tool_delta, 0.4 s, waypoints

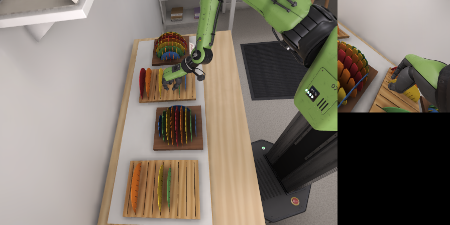R -101 729 587, -23 97 3, -97 -23 -2, 5, tips 15 32 124, 16 61 126, 6 44 74, -10 40 66. Base. Camera 843, -13 84 53, 99 15 0

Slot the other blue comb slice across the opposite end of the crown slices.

R501501499500500500501t500500501i499501500m500500500r500500500 B500500396
